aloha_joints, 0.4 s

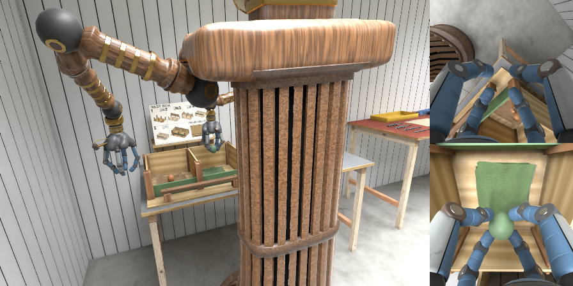R joints 17 87 -103 101 84 -78 41, 600 63 204, 0 -1 -100, 72 69 -1, 40, tips 0 -30 178, 30 0 179, 0 30 179, -30 0 178. L joints 107 119 -118 133 95 -51 -79, 323 583 269, 0 0 -100, 11 99 0, 44, tips 0 32 179, 31 0 179, 0 -32 179, -31 0 179. Torso joints 395. Base. Camera -782 474 683, 91 -28 -30, -31 -95 -7
[1.866, 2.070, -2.056, 2.325, 1.654, -0.896, -1.374, 0.22, 0.000, 0.032, 0.179, 0.031, 0.000, 0.179, 0.000, -0.032, 0.179, -0.031, 0.000, 0.179, 0.304, 1.513, -1.793, 1.764, 1.469, -1.368, 0.711, 0.21, 0.000, -0.030, 0.178, 0.030, 0.000, 0.179, 0.000, 0.030, 0.179, -0.030, 0.000, 0.178, 0.395, 0.000, 0.000, 0.000]

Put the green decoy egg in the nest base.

[1.868, 2.072, -2.053, 2.325, 1.657, -0.896, -1.376, 0.22, 0.000, 0.031, 0.179, 0.031, 0.000, 0.179, 0.000, -0.031, 0.179, -0.031, 0.000, 0.179, 0.288, 1.465, -1.830, 1.740, 1.418, -1.336, 0.719, 0.13, 0.000, -0.027, 0.177, 0.023, 0.000, 0.176, 0.000, 0.022, 0.176, -0.023, 0.002, 0.175, 0.394, 0.000, 0.000, 0.000]
